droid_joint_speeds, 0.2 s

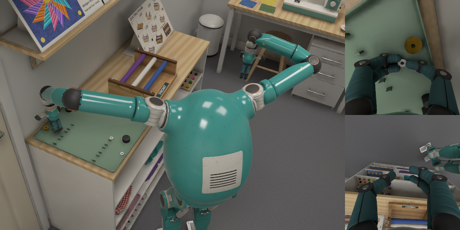R joints 103 107 -63 127 -65 94 77, 349 -340 218, 0 1 -100, -87 50 0, 28, tips 0 -23 145, 12 22 147, -12 22 147. L joints 102 107 -121 78 -63 57 3, 356 658 3, -1 1 -100, 93 37 -1, 9, tips 0 15 129, 12 -11 131, -12 -11 130. Torso joints 430. Base. Camera -1007 555 1403, 67 -26 -70, -28 -96 8

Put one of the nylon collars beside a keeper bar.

[0.00, 0.01, 0.00, 0.00, 0.00, 0.00, -0.01, 0.78, 0.000, 0.000, 0.000, 0.000, 0.000, 0.000, 0.000, 0.000, 0.000, 0.00, 0.00, 0.00, 0.01, -0.01, 0.00, 0.01, 0.95, 0.000, -0.015, -0.004, 0.000, -0.007, -0.002, 0.000, 0.000, 0.000, 0.000, 0.000, 0.000, 0.00]
